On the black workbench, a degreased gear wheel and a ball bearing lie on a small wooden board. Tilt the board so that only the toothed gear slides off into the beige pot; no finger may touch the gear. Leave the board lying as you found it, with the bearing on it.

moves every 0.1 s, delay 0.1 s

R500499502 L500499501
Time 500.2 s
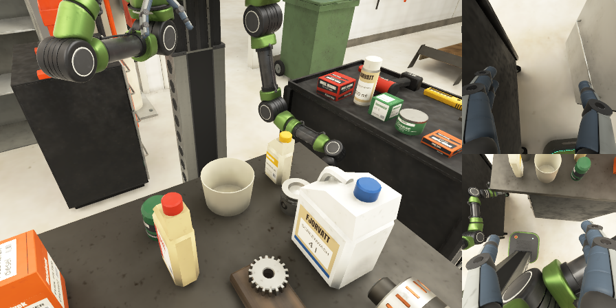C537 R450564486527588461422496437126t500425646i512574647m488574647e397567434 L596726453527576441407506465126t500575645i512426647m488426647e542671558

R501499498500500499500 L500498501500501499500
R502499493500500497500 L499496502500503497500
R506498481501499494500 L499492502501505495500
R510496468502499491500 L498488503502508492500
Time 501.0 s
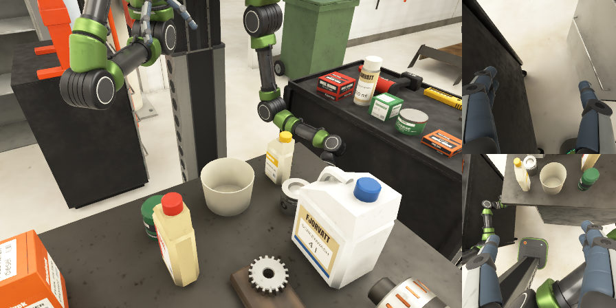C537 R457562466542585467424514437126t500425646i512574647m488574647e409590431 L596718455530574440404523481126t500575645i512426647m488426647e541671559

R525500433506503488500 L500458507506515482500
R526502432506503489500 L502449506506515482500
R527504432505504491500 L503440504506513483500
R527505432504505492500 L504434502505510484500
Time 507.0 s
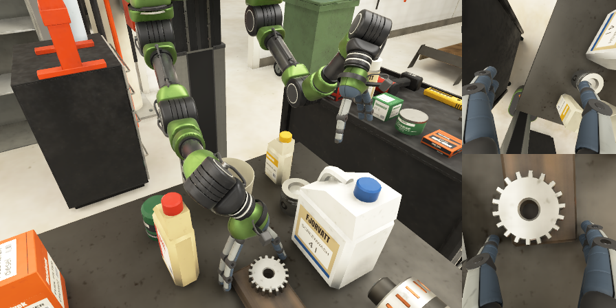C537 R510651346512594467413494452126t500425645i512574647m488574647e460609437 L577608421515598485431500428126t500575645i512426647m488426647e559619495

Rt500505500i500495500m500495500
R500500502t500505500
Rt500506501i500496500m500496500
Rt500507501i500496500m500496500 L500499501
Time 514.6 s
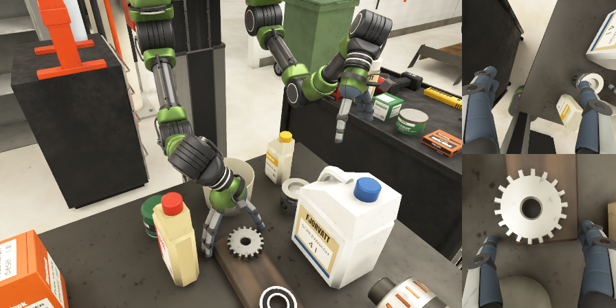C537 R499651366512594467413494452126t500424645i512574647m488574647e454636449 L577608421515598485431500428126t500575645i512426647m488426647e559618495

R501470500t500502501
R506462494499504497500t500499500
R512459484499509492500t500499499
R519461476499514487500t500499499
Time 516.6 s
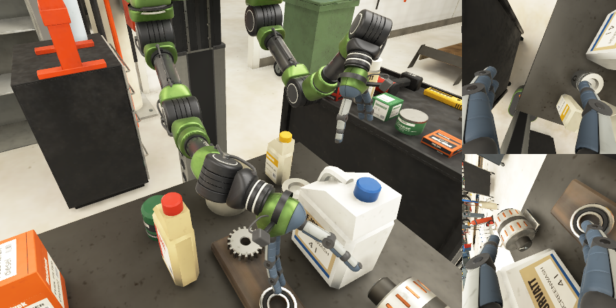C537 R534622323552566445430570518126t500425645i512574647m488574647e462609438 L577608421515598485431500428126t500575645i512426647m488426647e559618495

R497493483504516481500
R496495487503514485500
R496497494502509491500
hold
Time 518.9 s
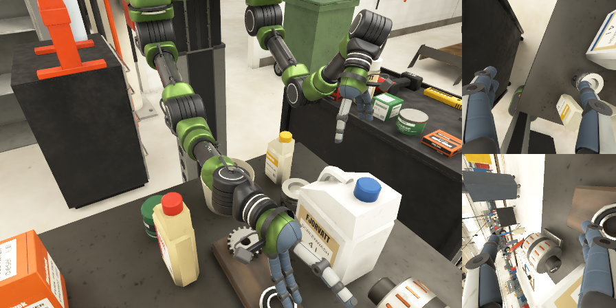C537 R531620311546554430467584543126t500425645i512574647m488574647e466608439 L577608421515598485431500428126t500575645i512426647m488426647e559618495

R494499500500511498500
R495497501500509499500
R495496502499509499500
R494496502500510498500
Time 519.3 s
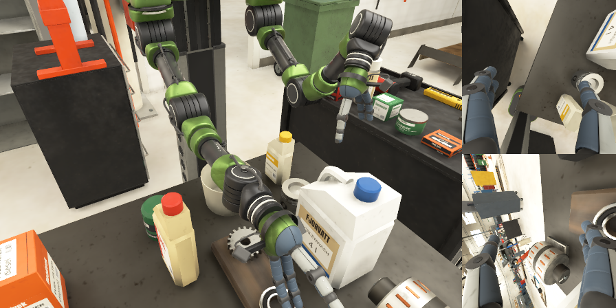C537 R530620309538554425475584548126t500425645i512574647m488574647e468607440 L577608421515598485431500428126t500575645i512426647m488426647e559618495

R491497503501515497500
R487496504501519496500
R484497506502522495500
R482496508503523493500
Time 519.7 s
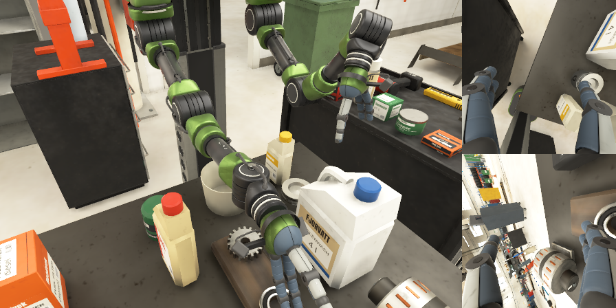C537 R527620309527553419487585551126t500425645i512574647m488574647e471607441 L577608421515598485431500428126t500575645i512426647m488426647e559618496

R481497509505523491500
R481499510507521490500
R481500510508520488500
R481502511510518487500
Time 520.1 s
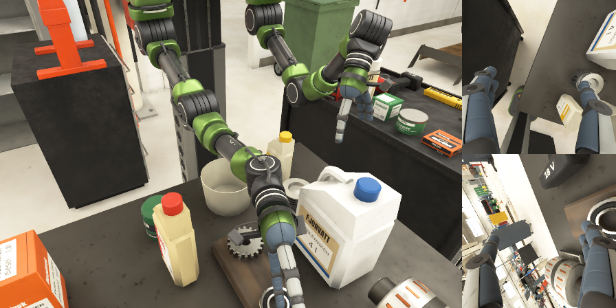C537 R521619310512556418509582557126t500425645i512574647m488574647e474607443 L577608421515598485431500428126t500575645i512426647m488426647e559618496

R483504512511517486500
R484505514512516485500
R486505516513515485500
R487505517514514485500
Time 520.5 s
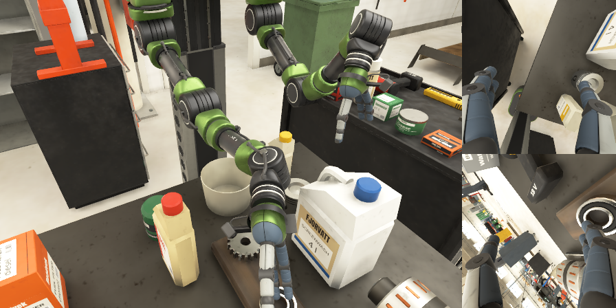C537 R515621313507564424533571562126t500425645i512574647m488574647e475605443 L577608421515598485431500428126t500575645i512426647m488426647e559618496

R489504520515514486500
R490503522515514486500
R492503525516514487500
R493502526516514487500
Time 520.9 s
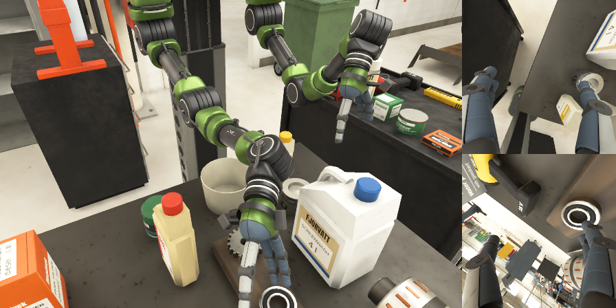C537 R512623319507575434554553566126t500425645i512574647m488574647e475604442 L577608421515598485431500428126t500575645i512426647m488426647e559618496

R494502528516514487500
R494501529516514487500
R495501530517514487500
R496500531517514487500
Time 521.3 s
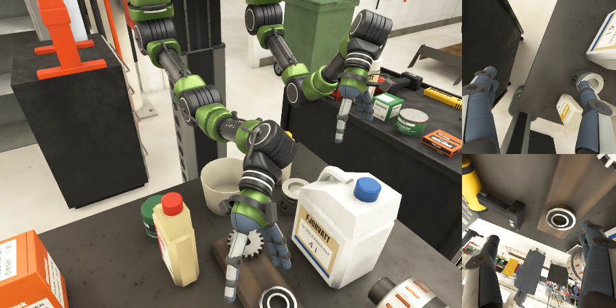C537 R510625328509585448571532563126t500425645i512574647m488574647e475603442 L577608421515598485431500428126t500575645i512426647m488426647e559618496

R497501531517513487500
R497501531516513488500
R498501529515512489500
R499500525513510491500
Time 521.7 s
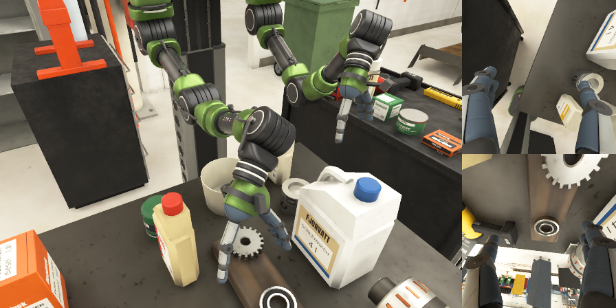C537 R509626337515591462583509556126t500425645i512574647m488574647e475602441 L577608421515598485431500428126t500575645i512426647m488426647e559618496

R499499519510507493500
R499499514507505496500
hold
R499499505502501499500
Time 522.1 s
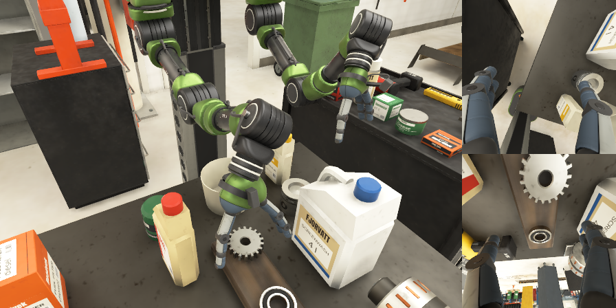C537 R509626343519594471587497549126t500425645i512574647m488574647e474601441 L577608421515598485431500428126t500575645i512426647m488426647e559618496

hold
hold
hold
hold
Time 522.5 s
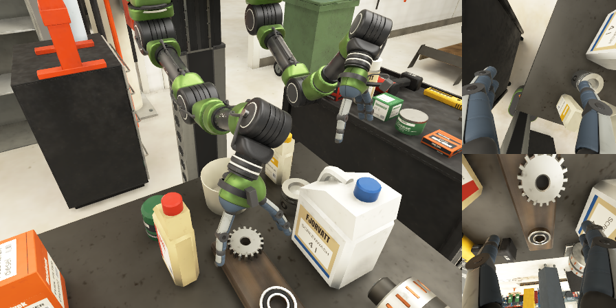C537 R509626344520594472587496548126t500425645i512574647m488574647e474601441 L577608421515598485431500428126t500575645i512426647m488426647e559618496

hold
R499500501
R499501500
hold
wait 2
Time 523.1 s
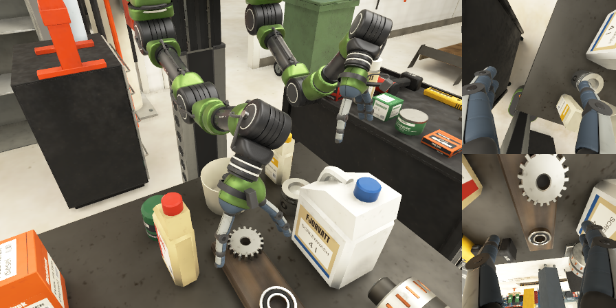C537 R509627343520594472587496548126t500425645i512574647m488574647e474600441 L577608421515598485431500428126t500575645i512426647m488426647e559618496

hold
R500504501t500505500i500495500m500495500
R501510500
R503523498499500501500t500505500
R505533497499500502500t500503501i500499500m500499500
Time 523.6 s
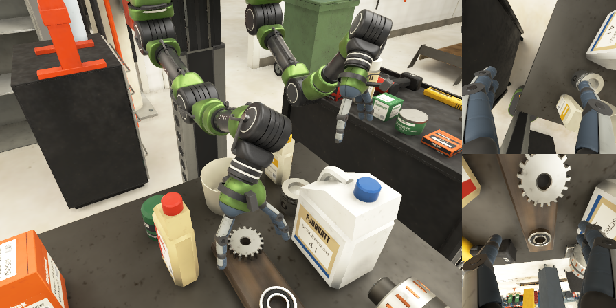C537 R509630343520594472587496548122t500430646i512569647m488569647e474601441 L577608421515598485431500428126t500575645i512426647m488426647e559618496

R505539497499500503500t500511503i500492502m500492502
R504538499499500503500t500503501i500498501m500499501
R502533500t500507501i500494501m500495501
R501527502t500494498i500503498m500503498
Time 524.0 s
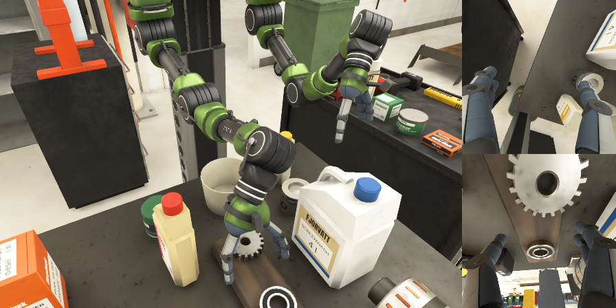C537 R511642341517594471587500548112t500437647i512565648m488566648e475602441 L577608421515598485431500428126t500575645i512426647m488426647e559618496

R500520502499500500500
R499516503
R499512502
R499510502i500501500
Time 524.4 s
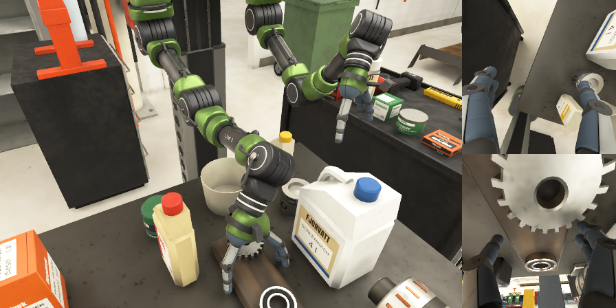C537 R511649341517594470587500549119t500431646i512568646m488568646e475604442 L577608421515598485431500428126t500575645i512426647m488426647e559618496

hold
hold
R499500503
Rt500504500i500495500m500495500
hold
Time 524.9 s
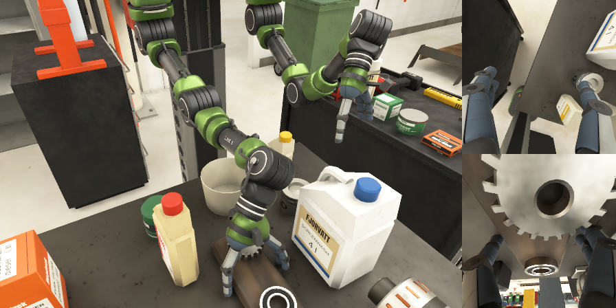C537 R511650341517594470587500548120t500431646i512568646m488568646e475604442 L577608421515598485431500428126t500575645i512426647m488426647e559618496

Rt500504500i500494500m500495500
Rt500504500i500493501m500495500
Rt500504500i500493501m500495500
Rt500504500i500493501m500495500
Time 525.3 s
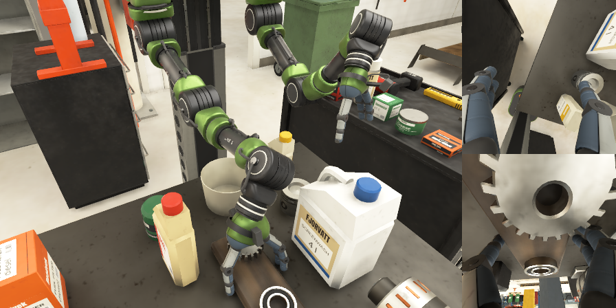C537 R511650341517594470587500549109t500437646i512564646m488561646e475604442 L577608421515598485431500428126t500575645i512426647m488426647e559618496

Rt500501500i500493501m500495500
Rt500498500i500493501m500495500
Ri500493501m500495500
Rm500494500
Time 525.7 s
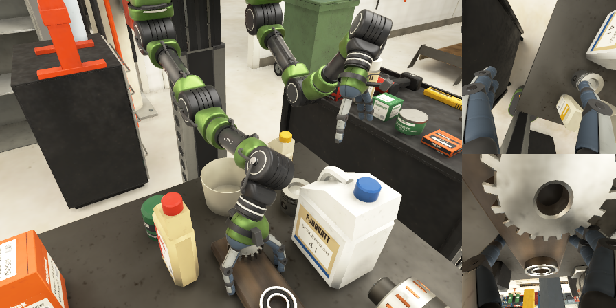C537 R511650341517594471587499549104t500436646i512560646m488554646e475604442 L577608421515598485431500428126t500575645i512426647m488426647e559618496

Ri500493501m500494501
Rm500500501
hold
Ri500498501m500499500
Rt500514502i500488502m500488500
Rt500529501i500477501m500478499
Rt500538499i500469500m500470498
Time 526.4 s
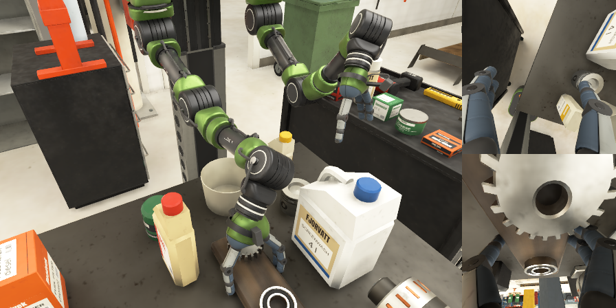C537 R511650341517594471587499549098t500439646i512557647m488552647e475603442 L577608421515598485431500428126t500575645i512426647m488426647e559618496

Rm500469497
Rt500536498i500472499m500465496
hold
R498501502
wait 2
R498500502
R498498502
R498497502
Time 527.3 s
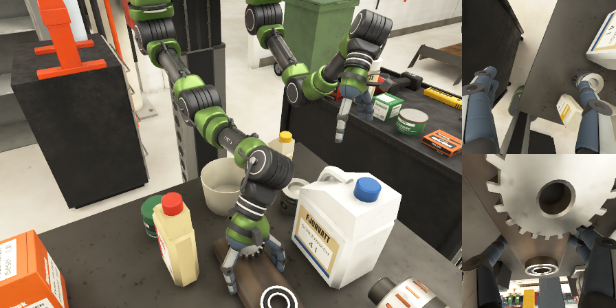C537 R511650341518594471587499548093t500443646i512553647m488553647e475603442 L577608421515598485431500428126t500575645i512426647m488426647e559618496

R498495502
R498494502
R499492502
hold
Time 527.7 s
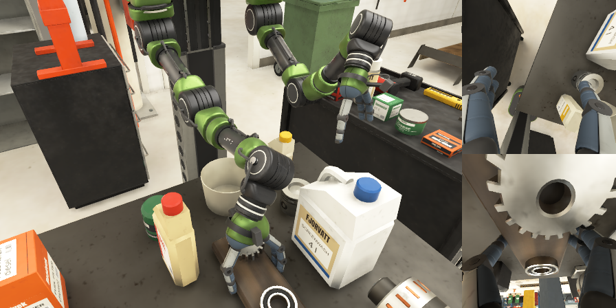C537 R511650341517594471587499548093t500443646i512553647m488553647e475604442 L577608421515598485431500428126t500575645i512426647m488426647e559618496

R499492503
hold
hold
hold
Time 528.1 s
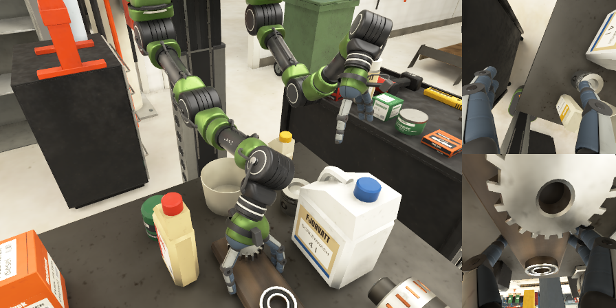C537 R511650341517594471587500548093t500443646i512553647m488553647e475604442 L577608421515598485431500428126t500575645i512426647m488426647e559618496

Re501494498 Le501499498
R499489504 L500495503
R499482504e501483498 L500488503e502488498
R499473503e501472498 L500478502e501478499
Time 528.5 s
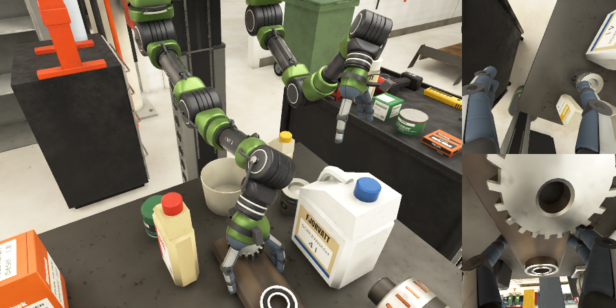C537 R511648341516594471587500549093t500443646i512553647m488553647e475604442 L577607421515598485431500428126t500575645i512426647m488426647e559617495

R499464504e501464498 L500469503e501469499
R498457505e501462498 L499465503e501466498
R498457505e501462498 L499466503e501466498
R498460504e501462498 L500468503e501467499
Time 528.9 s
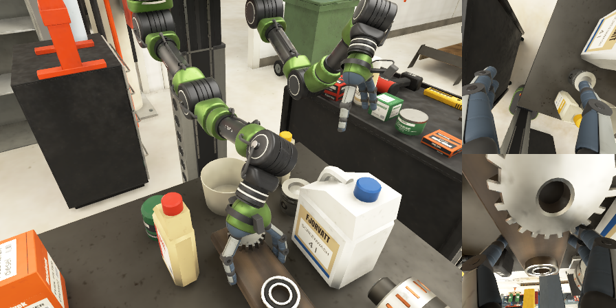C537 R511637341516594470587500548093t500443646i512553647m488553647e475595442 L577597421515598485431500428126t500575645i512426647m488426647e559608495

R499463504e501462498 L500469502e501468499
R499465504e501463498 L500470502e501468499
R499465504e501463498 L500470502e501469499
R499469505e501465498 L500473503e501472500
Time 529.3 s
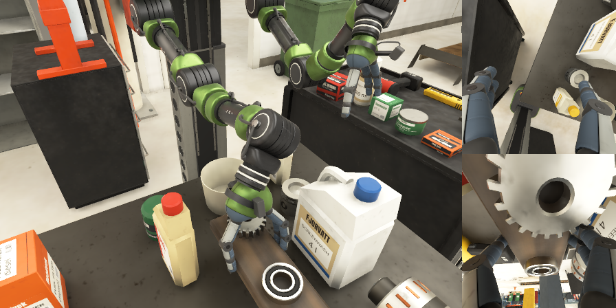C537 R511627341516594470587500548093t500443646i512553647m488553647e475585442 L577587421515598485431500428126t500575645i512426647m488426647e559598495

R498476505e501469498 L500480503e500478501
Re502478498
R499491504
hold
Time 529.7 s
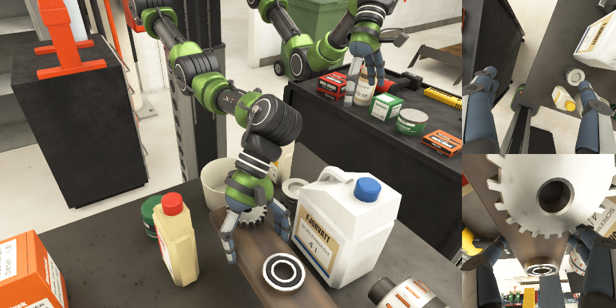C537 R511623341516594470587500548093t500443646i512553647m488553647e475579442 L577583421515598485431500428126t500575645i512426647m488426647e559593495

hold
hold
hold
R496494508 L499498504t500497500i500503500m500503500
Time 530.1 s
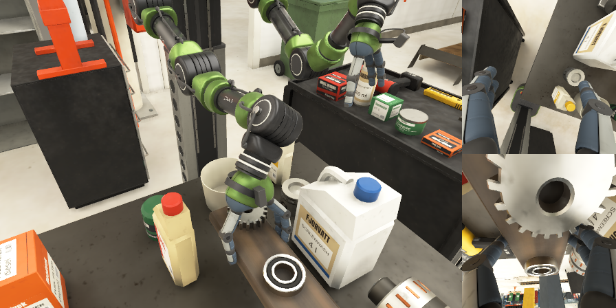C537 R511623340516594470587500549093t500443646i512553647m488553647e475579442 L577583421515598485431500428126t500575645i512426647m488426647e559593495

R494494512500499499500 Lt500489500i500511500m500511500
R490491519500497499500 Lt500488500i500512500m500512500
R485487527500495499500 Lt500489500i500511500m500511500
R480482537500493500500 Lt500496500i500499500m500499500
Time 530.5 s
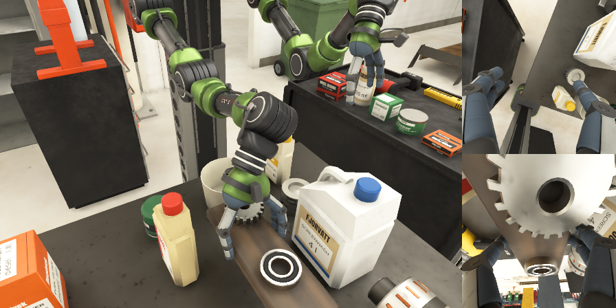C537 R509622345518594471586499551093t500443646i512553647m488553647e473589445 L577583421515598485431500428107t500563646i512439647m488439647e559593495

R475479546500491500500 Lt500491501i500507501m500507501
R471475552500489500500 Lt500498500i500503500m500503500
R468474555500488499500 Lt500497499
R467474555500487499500 Lt500499499i500502499m500502499
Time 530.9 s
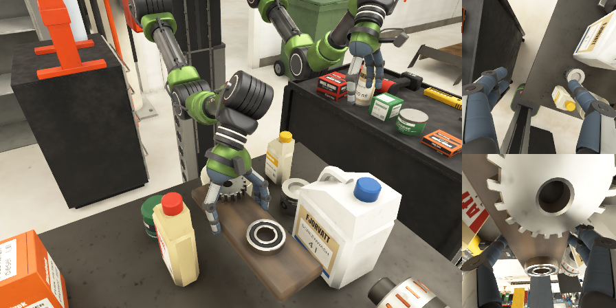C537 R500617359521594473580499560093t500443646i512553647m488553647e467607453 L577583421515598485431500428098t500558646i512442647m488442647e559593495

R466474554500486500500 Lt500489501i500508501m500508501
R467475554500484500500 Lt500499500i500502500m500502500
R467476553500483500500
R471477552500480500500 Lt500505499i500498499m500498499
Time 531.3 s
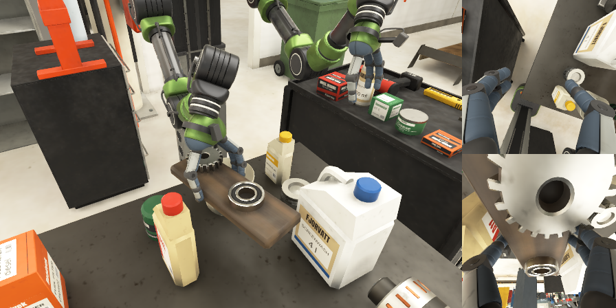C537 R489610376526594477569499572093t500443646i512553647m488553647e460618459 L577583421515598485431500428091t500554646i512446647m488446647e559593495

R478479550500478501500
R489481545500476501500 L496499500
R499484539501476501500 L491499497
R511486532501476500500 L482500491500501501500
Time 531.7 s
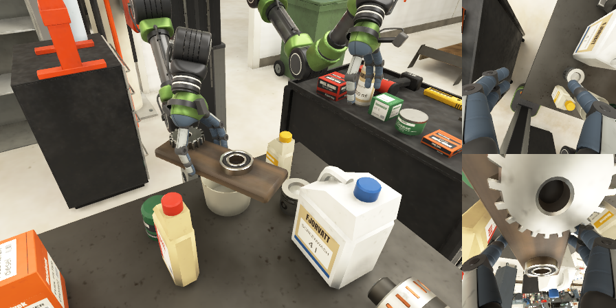C537 R484605391530594483548500587093t500443646i512553647m488553647e456623463 L575583420515598485431500428095t500557645i512445647m488445647e559593495

R519487527501476500500 L473501485
R528489522501476500500 L461502478
R535490517500476500500 L452502474
R544491509500477500500 L445503472500501500500
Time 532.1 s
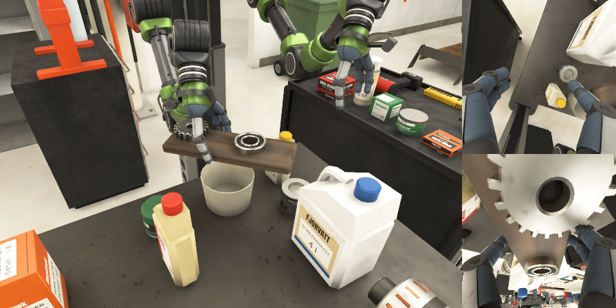C537 R492603398532594493523500597093t500443646i512553647m488553647e458623463 L565584413514598486430500428095t500557645i512445647m488445647e552591492

R549492502500479500500 L443504472
R548494496500484500500 L442506472
R541495492500489500500 L444506473
R530495492500494500500 L449507477499501500500
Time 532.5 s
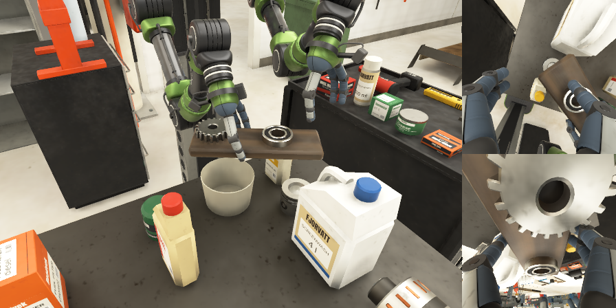C537 R507603398533595500503499600093t500443646i512553647m488553647e464619462 L546586403514598486430500429095t500557645i512445647m488445647e541588488

R520495494500496500500i500474498m500464495 L456507481
R510495498 L467507487
R504495500 L477504493
L488502498
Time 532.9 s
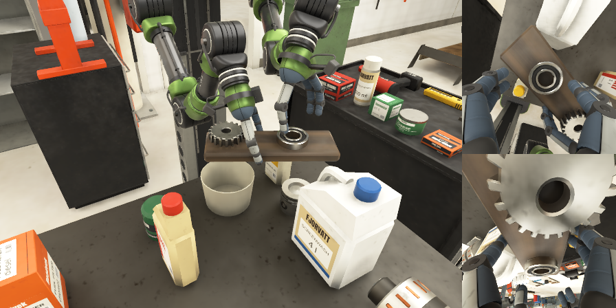C537 R512603396532595501499499600093t500442646i512553647m488553647e466616461 L534588397514598486429500429095t500557645i512445647m488445647e533586487

hold
hold
L500499502
hold
hold
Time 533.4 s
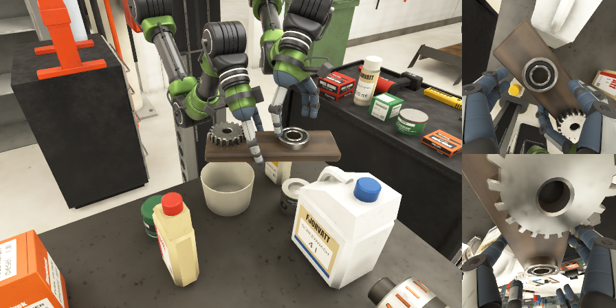C537 R513603396532595501499499600093t500442646i512553647m488553647e466616461 L532589396514598485429500429095t500557645i512445647m488445647e533586487

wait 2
R500494503 L501498504
hold
L501498504
R500494503
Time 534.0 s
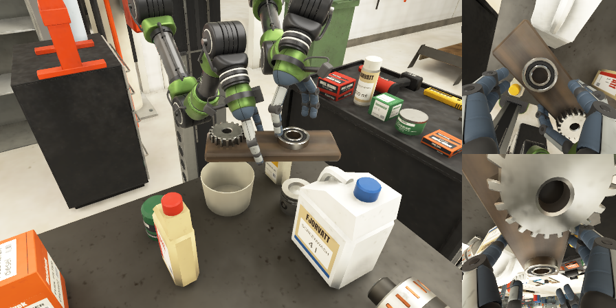C537 R513603396532595501500499600093t500442646i512553647m488553647e466616461 L533589396514598485429500429095t500557645i512445647m488445647e533586487

L500498503
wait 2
L500502502t500497500i500502500m500502500
L500507502500500499500t500492501i500506501m500506501
L500513501t500496500i500503500m500503500
L500516501t500491500i500507500m500507500
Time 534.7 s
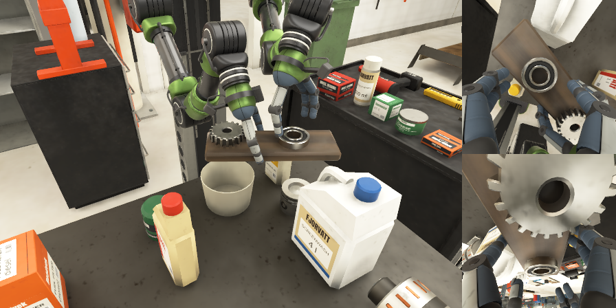C537 R513603396532595501500499600093t500442646i512553647m488553647e466616461 L532590396515598486429500429087t500552646i512448647m488448647e532587487

L500516501500500499500t500502500i500499500m500499500
L500515502i500498500m500498500
L500511502t500505500
L500509502
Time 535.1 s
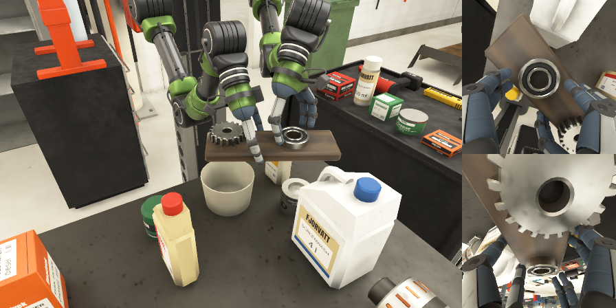C537 R513603396532595501500499600093t500442646i512553647m488553647e466616461 L532596396516598486429501429087t500552646i512448647m488448647e532590488

hold
hold
hold
L501499503t500496500i500504500m500504500
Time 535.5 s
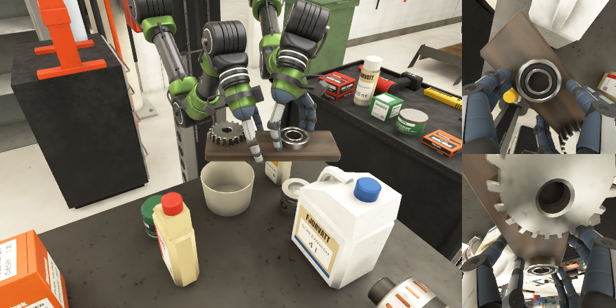C537 R513603396532595501500499600093t500442646i512553647m488553647e466616461 L532598395516598486429501429088t500553646i512448647m488448647e532591489

hold
Lt500496500i500504500m500504500
Lt500496500i500504500m500505500
Lt500495500i500505500m500505500
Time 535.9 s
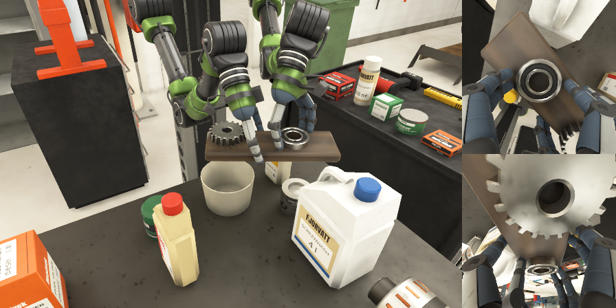C537 R513603396532595501500499600093t500442646i512553647m488553647e466616461 L533598395516598486429501429080t500549646i512452647m488452647e532591489

Lm500505500
Lt500495500i500505500m500505500
Lt500495500i500505500m500505500
Lt500495500i500505500m500505500
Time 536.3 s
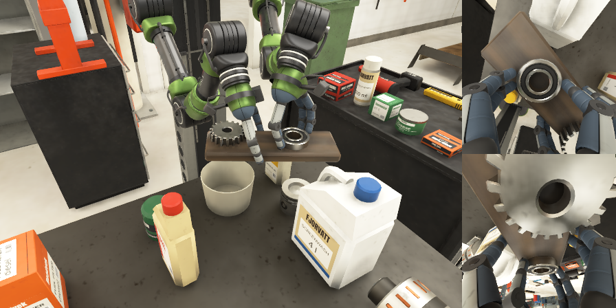C537 R513603396532595501500499600093t500442646i512553647m488553647e466616461 L533598395516598486429501429069t500544646i512458647m488457647e532591489

Lt500501500i500505500m500505500
Li500500499m500505500
Lt500494500i500504500m500504500
Lt500486498i500507499m500506499
Lt500481497i500511499m500510499
